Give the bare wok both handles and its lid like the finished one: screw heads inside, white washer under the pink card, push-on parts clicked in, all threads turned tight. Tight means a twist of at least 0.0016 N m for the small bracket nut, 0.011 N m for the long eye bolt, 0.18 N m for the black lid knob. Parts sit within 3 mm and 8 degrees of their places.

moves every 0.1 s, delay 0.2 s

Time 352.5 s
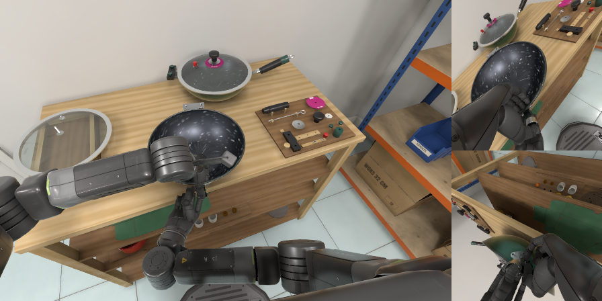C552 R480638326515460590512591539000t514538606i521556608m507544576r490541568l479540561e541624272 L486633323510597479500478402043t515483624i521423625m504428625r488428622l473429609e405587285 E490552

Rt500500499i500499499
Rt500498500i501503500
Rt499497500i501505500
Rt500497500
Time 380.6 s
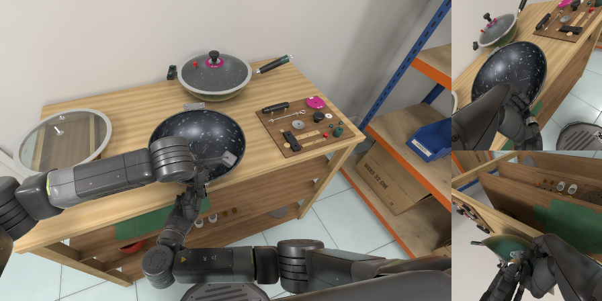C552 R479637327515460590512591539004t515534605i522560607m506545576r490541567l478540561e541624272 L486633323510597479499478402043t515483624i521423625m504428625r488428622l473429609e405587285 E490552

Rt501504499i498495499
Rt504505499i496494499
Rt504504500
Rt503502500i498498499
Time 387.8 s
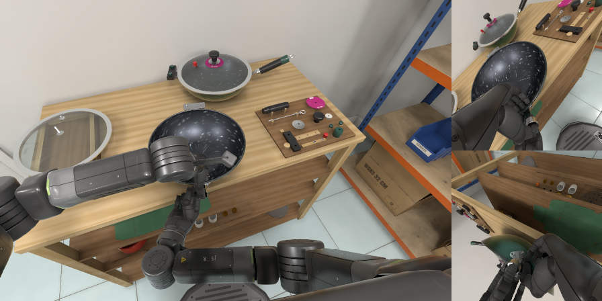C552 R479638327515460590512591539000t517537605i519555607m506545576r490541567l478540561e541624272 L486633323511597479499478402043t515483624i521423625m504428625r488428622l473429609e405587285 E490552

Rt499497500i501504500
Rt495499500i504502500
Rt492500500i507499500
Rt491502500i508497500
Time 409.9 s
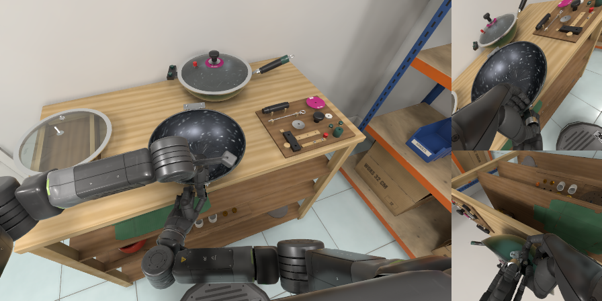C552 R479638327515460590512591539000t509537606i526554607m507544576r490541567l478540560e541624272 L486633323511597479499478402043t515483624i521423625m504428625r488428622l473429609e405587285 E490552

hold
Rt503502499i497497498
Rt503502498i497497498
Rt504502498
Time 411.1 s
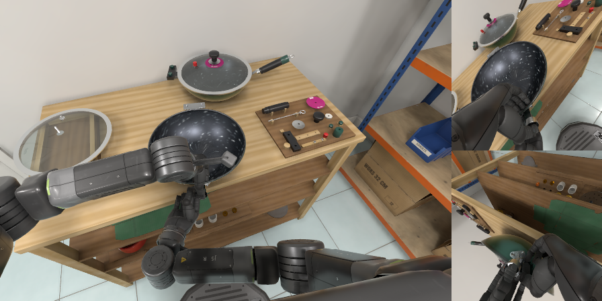C552 R479638327515460590512591539000t518536606i519555608m507544576r490541567l478540560e541624272 L486633323510597479499479402043t515483624i521423625m504428625r488428622l473429609e405587285 E490552

Rt495499500i504501500
Rt492501500i508498500
Rt491502500i507497500
Rt495502500i504496500
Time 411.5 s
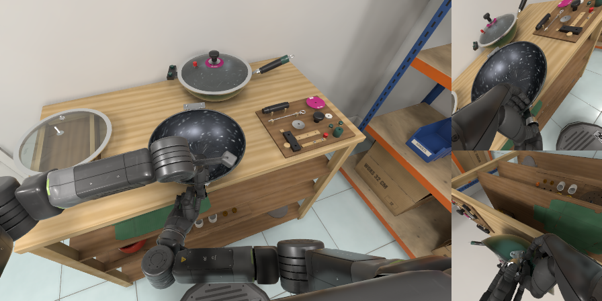C552 R479637327515460590512591539003t514534605i523558607m507544576r490541567l478540560e541624272 L486633323510597479499479402043t515483624i521423625m504428625r488428622l473429609e405587285 E490552

Rt500503500i500495500
Rt503505500i497494499
Rt504505500i496495499
hold
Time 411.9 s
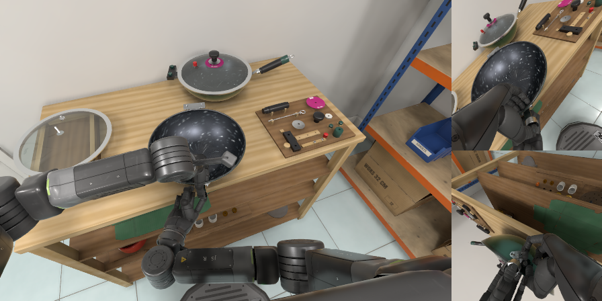C552 R479638327515460590512591539000t510537605i526554607m507544576r490541567l478540560e541624272 L486633323511597479499479402043t515483624i521423625m504428625r488428622l473429609e405587285 E490552

Rt503502499
Rt504502499i497497498
Rt505502498
Ri497497497
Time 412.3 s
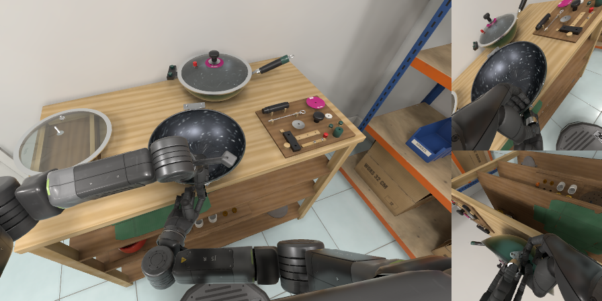C552 R479638326515460590512591539000t512538606i524554609m507544576r490541567l478540560e541624272 L486633323510597479500479402043t515483624i521423625m504428625r488428622l473429609e405587285 E490552

Rt504502498i497497497
Rt504502499
Rt504502499i499497498
hold
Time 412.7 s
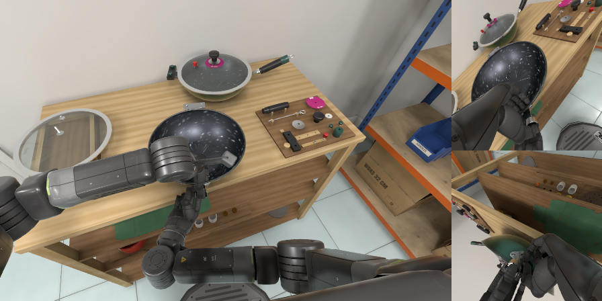C552 R479638327515460590512591539000t516537606i520555608m507544576r490541567l478540560e541624272 L486633323510597479500479402043t515483624i521423625m504428625r488428622l473429609e405587285 E490552

Rt501498500i499501500
Rt501497499i499504499
Rt500497499
Rt497498500i503503500
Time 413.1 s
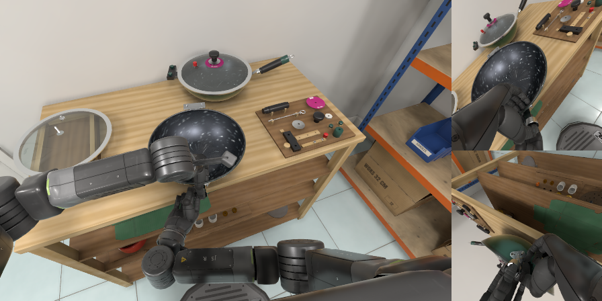C552 R479638327515460590512591539000t518536606i519555608m507544576r490541567l478540560e541624272 L486633323510597479500479402043t515483624i521423625m504428625r488428622l473429609e405587285 E490552

Rt493500500i506500500
Rt491501500i508497500
Rt493502500
Rt498503500i502496500
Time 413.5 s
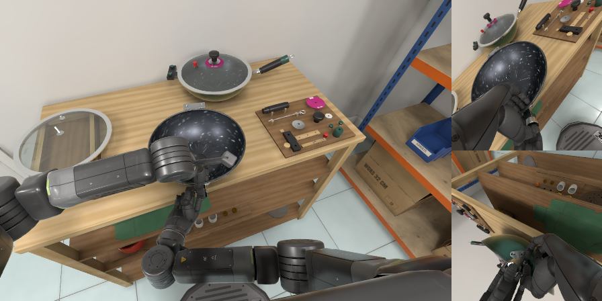C552 R479637327515460590512591539003t514534605i523558607m507544576r490541567l478540560e541624272 L486633323510597479500479402043t515483624i521423625m504428625r488428622l473429609e405587285 E490552

Rt502505500i498495499
Rt504506500i496494499
Rt504504500
Ri497497499
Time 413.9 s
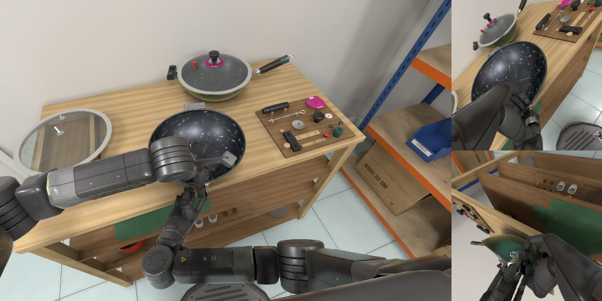C552 R479638327515460590512591539000t511538605i526553607m507544576r490541567l478540560e541624272 L486633323510597479500479402043t515483624i521423625m504428625r488428622l473429609e405587285 E490552

Rt504502499
Ri497497498
Rt505501498i497497497
Rt506501498i497497497
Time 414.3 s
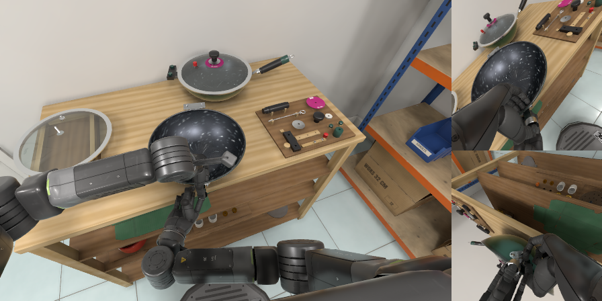C552 R479638326515460590512591539000t512538606i524554609m507544576r490541567l478540560e541624272 L486633323511597479499479402043t515483624i521423625m504428625r488428622l473429609e405587285 E490552

Ri497497498
Rt505502499
Rt503503499
Rt502502499
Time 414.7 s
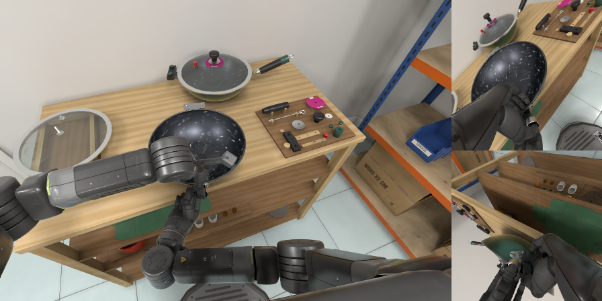C552 R479638327515460590512591539000t516536606i519555608m507544576r490541567l478540560e541624272 L486633323511597479499479402043t515483624i521423625m504428625r488428622l473429609e405587285 E490552

Rt501500499i500501499
Rt501498499i499504499
Rt501497500i499505500
hold
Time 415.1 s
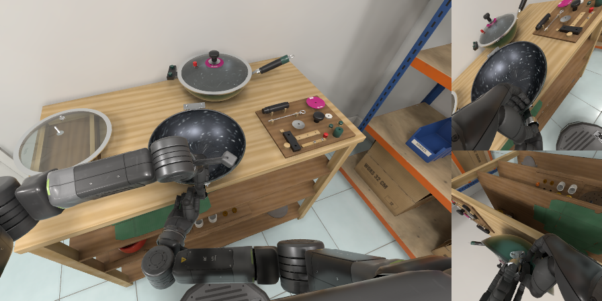C552 R479638327515460590512591539000t518536605i519555607m507544576r490541567l478540560e541624272 L486633323510597479499479402043t515483624i521423625m504428625r488428622l473429609e405587285 E490552

Rt500498500i500501500
Rt499499500i501500500
hold
Ri500501500
Rt499499501i499502500m500499499r500500499l500499499
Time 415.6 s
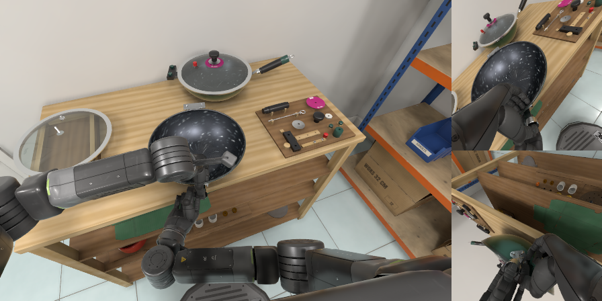C552 R479638327515460590512591539004t518533605i519559607m507544576r490541567l478540560e541624272 L486633323510597479499479402043t515483624i521423625m504428625r488428622l473429609e405587285 E490552

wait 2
Rl501500500
hold
Rt500504500i500496500
Rt500505500i500495500
hold
Ri500495500
Rt500496500i500495500
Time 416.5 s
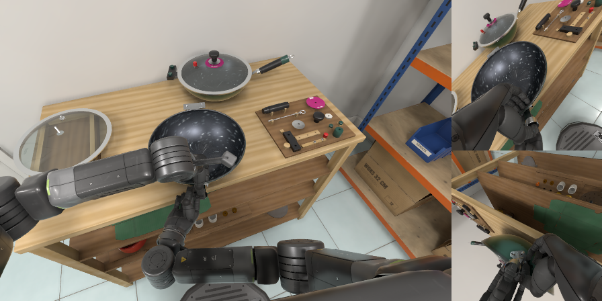C552 R479638327515460590512591539000t517535606i518558608m507543575r490541566l479539560e541624272 L486633323510597479499479402043t515483624i521423625m504428625r488428622l473429609e405587285 E490552

Rt500496500i500495500
Rt500500499i500499498m500500499r500500499l500500499
Ri500499498m500500497r500500497l500500498
Rl500500497
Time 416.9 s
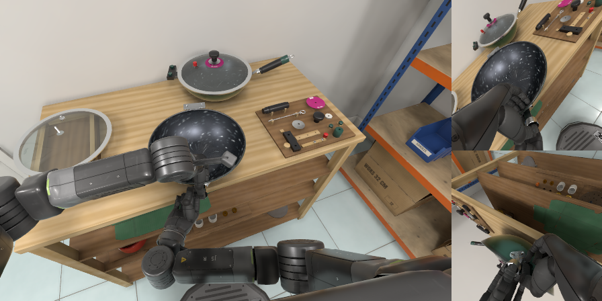C552 R479638327515460590512591539000t517534606i519554609m507543575r490541566l479539560e541624272 L486633323511597479499479402043t515483624i521423625m504428625r488428622l473429609e405587285 E490552

Rt500502499i500498499m500500497r500500497
Rt500501500m500500497r500500497l500501498
Rl500501498
Rm500500498r500501498
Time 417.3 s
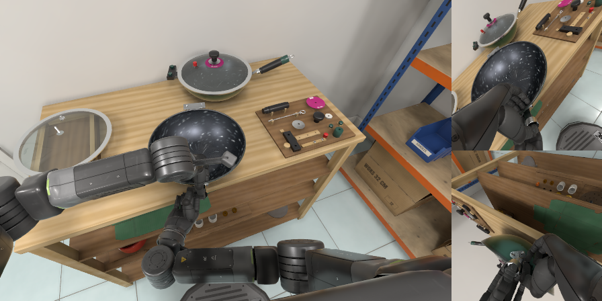C552 R479638327515460590512591539000t517536605i519555607m507543572r490540563l479539557e541624272 L486633323510597479499478402043t515483624i521423625m504428625r488428622l473429609e405587285 E490552

hold
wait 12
Rt500501499i500499499m500500501r500500501l500500501
Rt500498500i500504500m500500502r500500502l500500502
Ri501505500m500500503r500500503
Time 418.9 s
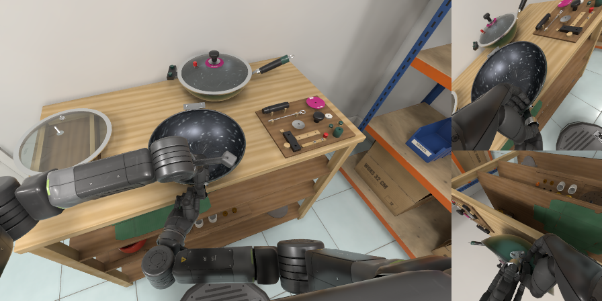C552 R479638327515460590512591539000t517536606i519555607m507544569r490541561l478540555e541624272 L486633323510597479499478402043t515483624i521423625m504428625r488428622l473429609e405587285 E490552

Rt497498500i503503500m500500503l500500502
Rt494499500i506500500m500500503r500500502l500500502
Rt492501500i507497500r500500502
Rt494502500i505496500m500501502l501500502
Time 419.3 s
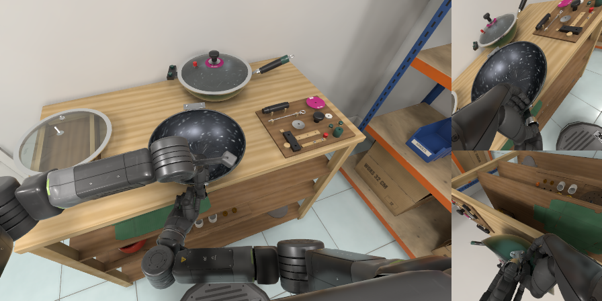C552 R479637327515460590512591539002t517535605i520559607m507543572r490541563l478540557e541624272 L486633323510597479499479402043t515483624i521423625m504428625r488428622l473429609e405587285 E490552

Rt498503500i502496500r500500502
Rt502504499i498495499
Rt504505499i496495499m500500501
Rt504504500
